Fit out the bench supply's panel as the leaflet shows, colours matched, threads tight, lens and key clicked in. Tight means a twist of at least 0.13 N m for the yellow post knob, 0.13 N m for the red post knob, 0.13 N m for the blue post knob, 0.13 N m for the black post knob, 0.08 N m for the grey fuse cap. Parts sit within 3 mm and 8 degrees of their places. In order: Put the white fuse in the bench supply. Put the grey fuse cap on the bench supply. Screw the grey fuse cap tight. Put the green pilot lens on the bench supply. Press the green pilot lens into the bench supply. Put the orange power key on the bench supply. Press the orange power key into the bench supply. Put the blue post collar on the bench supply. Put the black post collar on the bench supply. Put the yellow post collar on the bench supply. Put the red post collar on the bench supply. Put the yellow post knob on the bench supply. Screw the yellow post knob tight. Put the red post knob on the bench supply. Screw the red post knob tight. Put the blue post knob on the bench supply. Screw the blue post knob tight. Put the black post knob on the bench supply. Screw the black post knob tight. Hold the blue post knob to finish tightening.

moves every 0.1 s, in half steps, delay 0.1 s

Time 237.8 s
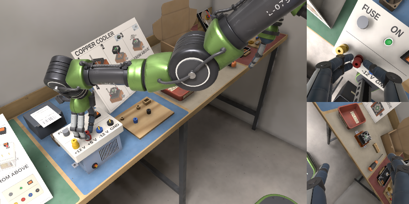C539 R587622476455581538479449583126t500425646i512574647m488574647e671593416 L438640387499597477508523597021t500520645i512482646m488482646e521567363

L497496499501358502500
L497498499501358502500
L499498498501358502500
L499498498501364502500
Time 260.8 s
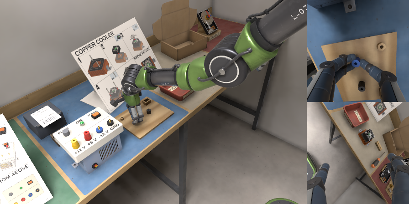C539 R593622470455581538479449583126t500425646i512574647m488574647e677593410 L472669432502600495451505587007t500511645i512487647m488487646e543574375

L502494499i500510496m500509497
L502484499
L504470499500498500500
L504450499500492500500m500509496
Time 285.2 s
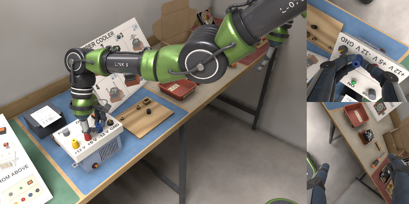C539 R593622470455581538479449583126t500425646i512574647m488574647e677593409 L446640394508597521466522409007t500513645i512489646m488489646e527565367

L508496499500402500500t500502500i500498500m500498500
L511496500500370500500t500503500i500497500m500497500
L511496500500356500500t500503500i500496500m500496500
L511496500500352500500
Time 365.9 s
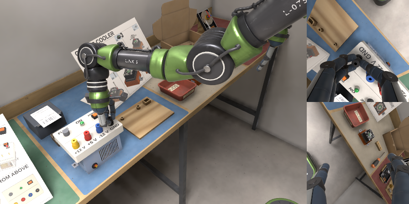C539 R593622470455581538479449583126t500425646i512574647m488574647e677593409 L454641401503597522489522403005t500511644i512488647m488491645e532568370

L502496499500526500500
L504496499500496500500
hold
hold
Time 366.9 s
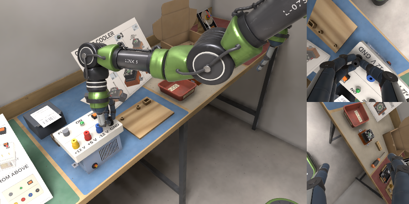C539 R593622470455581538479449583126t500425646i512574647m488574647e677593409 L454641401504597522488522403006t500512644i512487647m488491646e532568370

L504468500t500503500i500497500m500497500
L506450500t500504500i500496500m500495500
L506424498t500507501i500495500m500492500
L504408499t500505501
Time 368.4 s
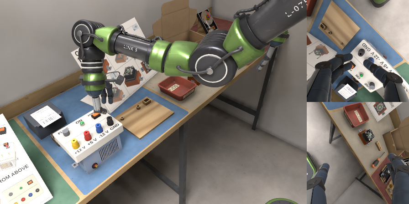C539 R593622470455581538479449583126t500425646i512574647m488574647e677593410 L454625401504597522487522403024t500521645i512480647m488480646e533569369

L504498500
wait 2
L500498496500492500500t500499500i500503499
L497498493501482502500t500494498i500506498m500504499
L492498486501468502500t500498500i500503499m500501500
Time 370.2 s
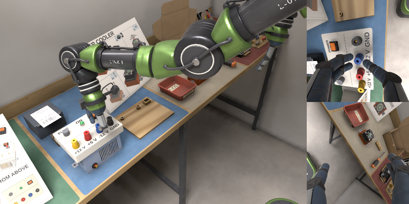C539 R593622470455581538479449583126t500425646i512574647m488574647e677593410 L447638394486597518557523421021t500520646i512481647m488481647e525562368

L504514500500466500500
L504508500500478500500
hold
hold
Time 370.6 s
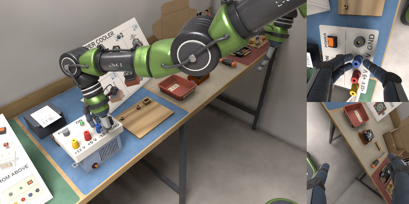C539 R593622470455581538479449583126t500425646i512574647m488574647e677593410 L447640394484597515571522433021t500520646i512481647m488481647e523560368

L504496499501498502500
hold
hold
hold
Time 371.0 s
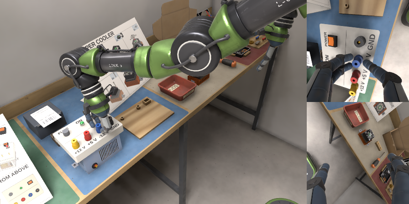C539 R593622470455581538479449583126t500425646i512574647m488574647e677593410 L447640394483597515571523433021t500520646i512481647m488481647e523560368

hold
L504498500t500496500i500504500m500504500
Lt500495500i500505500m500505500
Lt500495500i500505500
L504498499500502500500t500495500i500505500m500505500
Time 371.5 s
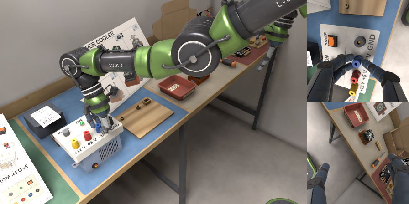C539 R593622470455581538479449583126t500425646i512574647m488574647e677593410 L447640394483597515571523433013t500516646i512485647m488485647e523560368

L504498499500504500500t500495500i500505500m500505500
L504498499500508500500t500499500i500505500m500501500
L504496499500514500500t500496498i500503499m500503499
L504498499500520500500t500487494i500509496m500510496
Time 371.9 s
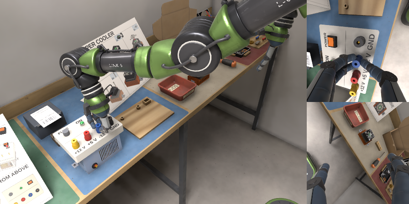C539 R593622470455581538479449583126t500425646i512574647m488574647e677593410 L447640394483597516569523432010t500514646i512488647m488487647e523560368

L504498499500524500500t500479489i500515492m500516492
L504496499500526500500t500477488i500518491m500518491
L502496499500526500500
L502494499500526500500t500479489m500517492
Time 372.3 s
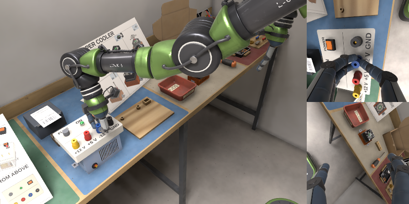C539 R593622470455581538479449583126t500425646i512574647m488574647e677593410 L447641394486597518561523424005t500511644i512490645m488488646e524561368

L502494499500526500500i500515493
L502494499500526500500
L502494499501526502500
L502496499501526502500
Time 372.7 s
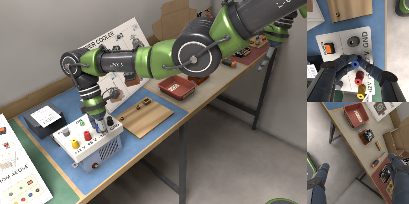C539 R593622470455581538479449583126t500425646i512574647m488574647e677593410 L447641393489597519550522416005t500511644i512490646m488488646e524561368

L503496501501528502500
L503494501500528500500
L503494501500528500500
L503496501500526500500
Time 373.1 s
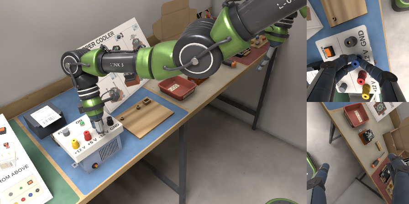C539 R593622470455581538479449583126t500425646i512574647m488574647e677593410 L447641393492597521538523410004t500511644i512489646m488490646e524561368

L505496502501526502500
L505496502501526502500
L505496502500528500500
L505496502500528500500i500518491m500513494
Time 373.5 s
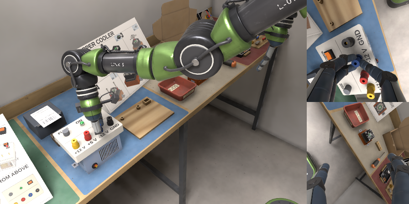C539 R593622470455581538479449583126t500425646i512574647m488574647e677593409 L447641393495597522523523405004t500510644i512488647m488492645e525562368

L505496502500528500500
L505496502500526500500
L507496501500526500500
L507496501500526500500t500480490i500520491m500510495
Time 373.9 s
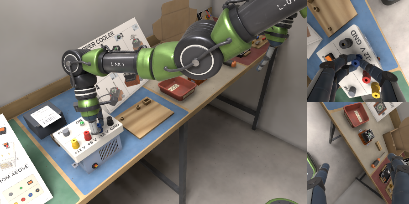C539 R593622470455581538479449583126t500425646i512574647m488574647e677593409 L446641393498597522512522403003t500510644i512487647m488493645e525562368

L507496501501528502500
L508496503501528502500
L508496503501528502500i500522490m500509496
L508496503500528500500
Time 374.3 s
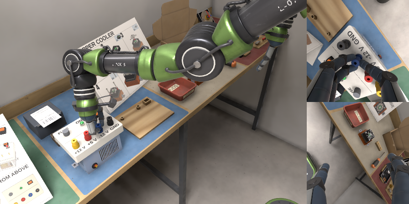C539 R593622470455581538479449583126t500425646i512574647m488574647e677593409 L446641393500597522496522403003t500510644i512486647m488494644e526563367

L508496503500528500500
L508496503500528500500
L508496503500528500500
L510496503500526500500i500523489m500506497
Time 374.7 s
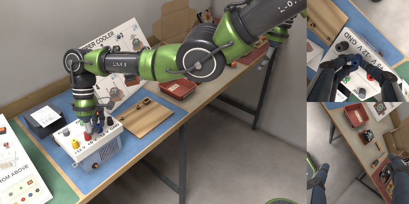C539 R592622470456581538479449583126t500425646i512574647m488574647e677593409 L446641393504598522483522404003t500511644i512486647m488495644e527564367

L510496503502520499500
hold
hold
Li500524488m500504498
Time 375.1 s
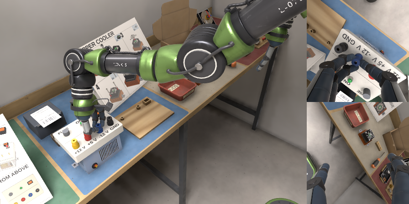C539 R592622470456581538479449583126t500425646i512574647m488574647e677593409 L445641393505597522475522406003t500510644i512486647m488496644e527564367

hold
hold
L506496500500500500500
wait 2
Li500525487m500503498
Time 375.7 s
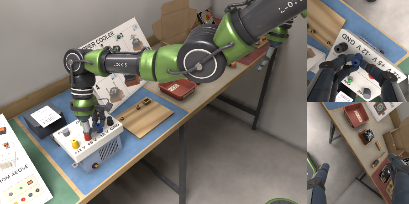C539 R593622470455581538479449583126t500425646i512574647m488574647e677593409 L445641393505597522475522406002t500510644i512485648m488496644e527564367

L504496500
hold
hold
hold
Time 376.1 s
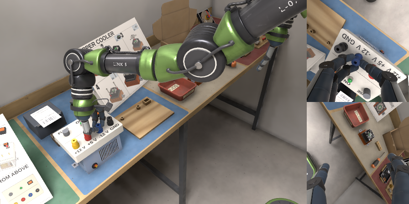C539 R593622470455581538479449583126t500425646i512574647m488574647e677593409 L445641393505597522475522406002t500510644i512485647m488496644e526564367

L504496500i500526486m500502499
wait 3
L509496501t500485493i500522490m500501500
L513496501500496500500t500494498i500509497
L513496501500486500500t500501500i500499500m500499500
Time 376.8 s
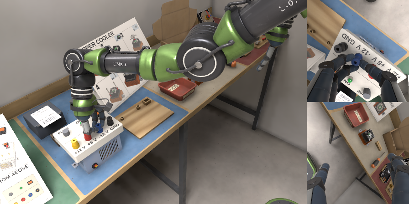C539 R593622470455581538479449583126t500425646i512574647m488574647e677593409 L445641393505597522475522406003t500510644i512485647m488495644e526564367

L513496501502470499500t500502500i500498500m500498500
L515498500502434499500t500502500i500497500m500496500
L517498500502396499500t500503500i500496500m500495500
L517498500501368497500t500505500i500497499m500489501
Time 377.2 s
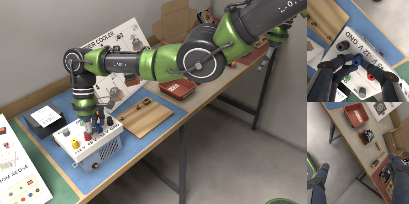C539 R592622470455581538479449583126t500425646i512574647m488574647e677593409 L446640394501597523494523403009t500514645i512482648m488493644e527564367

L515498500499362498500t500506500i500499499m500487501
L512498497499396498500t500506501m500488502
L507498497499440498500t500503501m500494502
Lt500500501m500499501
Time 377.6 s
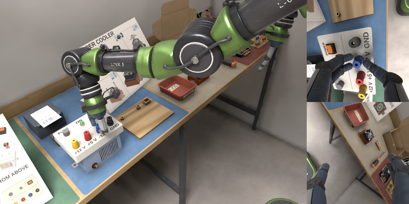C539 R593622470455581538479449583126t500425646i512574647m488574647e677593409 L447640394486597519555523419023t500521645i512481647m488480646e524561368

L504498499499492498500m500502500
hold
hold
hold
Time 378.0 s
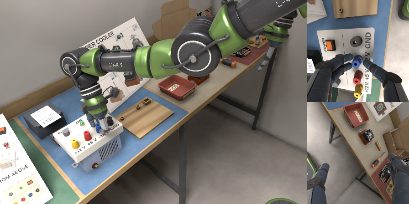C539 R593622470455581538479449583126t500425646i512574647m488574647e677593410 L447641394486597518560522423022t500520646i512481647m488481646e523560368

Lt500495500i500504500m500504500
L504496499t500494500i500505500m500505500
L502496499501502502500t500494500i500505500
Lt500494500i500505500m500505500
Lt500494500i500505500m500505500
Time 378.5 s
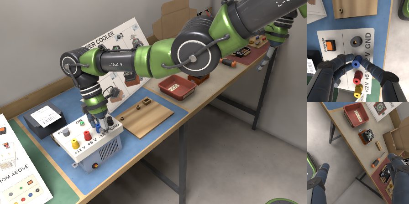C539 R593622470455581538479449583126t500425646i512574647m488574647e677593410 L447641394486597518560522423013t500515646i512485647m488485647e523560368

L504496499500504500500t500499500i500505500m500502500
L504498499500512500500t500493497i500504498m500504498
L502498499500524500500t500484492i500511495m500511495
L501498497500536500500t500475486i500518491m500518491
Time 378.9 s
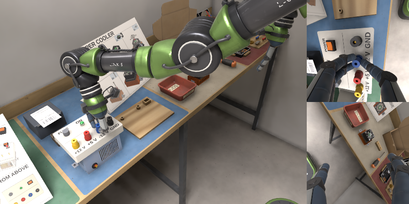C539 R593622470455581538479449583126t500425646i512574647m488574647e677593410 L447640394486597518558523422010t500514646i512487647m488486647e523560368

L501496497500548500500t500474485i500519491m500520491
L500494500500556500500
L500494500501560502500
L500494500501562502500
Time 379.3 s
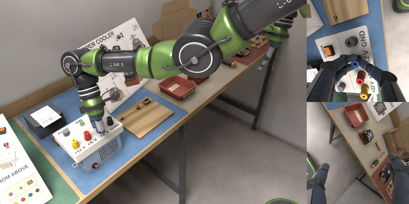C539 R593622470455581538479449583126t500425646i512574647m488574647e677593410 L447641393491597521540522411005t500511644i512489646m488488646e524561368

L501494502501560502500
L503494501500550500500t500477487i500520490m500517492
L503494503500538500500
L505496502500528500500
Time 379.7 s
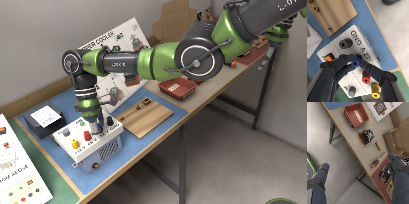C539 R593622470455581538479449583126t500425646i512574647m488574647e677593409 L446641393498597523510523403004t500510644i512488647m488490646e525563367

L505496502501522502500
L504496500500498500500
hold
hold
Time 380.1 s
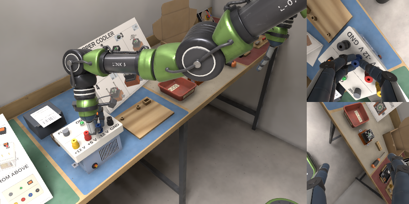C539 R593622470455581538479449583126t500425646i512574647m488574647e677593409 L446641393500597522499522403004t500510644i512487647m488490645e526563367

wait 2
Lt500481490i500519491m500513494
Lt500492497i500508497m500506498
Lt500501500i500499500m500499500
Lt500502500i500498500m500498500
Lt500503500i500497500m500497500
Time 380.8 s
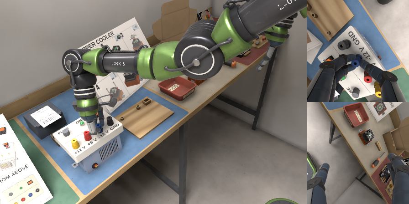C539 R593622470455581538479449583126t500425646i512574647m488574647e677593410 L446641393500598522503522403006t500511644i512486647m488489646e525562368

Lt500503500i500496500m500496500
Lt500507500i500494500m500492500
Lt500509501m500491500
Lt500507501m500494501
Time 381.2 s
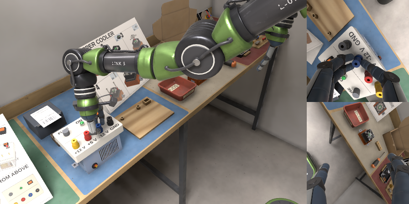C539 R593622470455581538479449583126t500425646i512574647m488574647e677593410 L447640393500597522503522403018t500517644i512481647m488483646e525562368

Lt500503501
L504496499
hold
L504494499
L504490499
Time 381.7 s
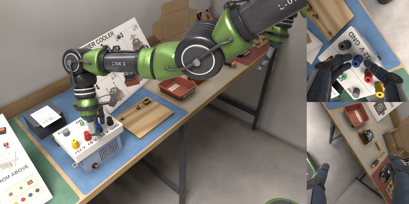C539 R593622470455581538479449583126t500425646i512574647m488574647e677593410 L447640393500597522503522403026t500522645i512479647m488478647e525562368

L504486499
L504472499
L504458499
L504430499
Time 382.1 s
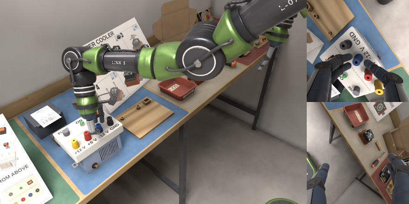C539 R593622470455581538479449583126t500425646i512574647m488574647e677593410 L447637393500597522503522403026t500522645i512479647m488478647e526563367

L504406499
L504414499
L504442500
hold
